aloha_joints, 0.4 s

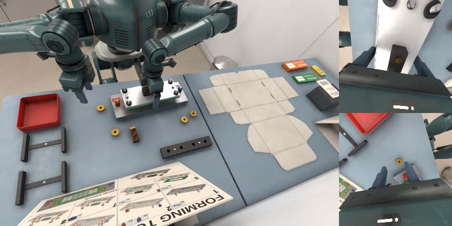R joints 112 65 -87 121 -69 104 -2, 350 -260 962, 0 2 -100, -88 48 1, 47. L joints 115 9 -103 98 -67 79 -10, 382 -33 898, 0 1 -100, 100 -7 0, 103. Torso joints 255. Base. Camera 769 -238 1440, -43 36 -83, 45 88 16
[2.007, 0.155, -1.793, 1.711, -1.162, 1.385, -0.177, 0.94, 1.961, 1.140, -1.515, 2.119, -1.196, 1.812, -0.039, 0.43, 0.255, 0.000, 0.000, 0.000]

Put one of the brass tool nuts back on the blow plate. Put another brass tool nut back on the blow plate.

[2.018, 0.160, -1.780, 1.706, -1.149, 1.399, -0.182, 0.96, 1.960, 1.137, -1.514, 2.121, -1.195, 1.810, -0.034, 0.43, 0.255, 0.000, 0.000, 0.000]
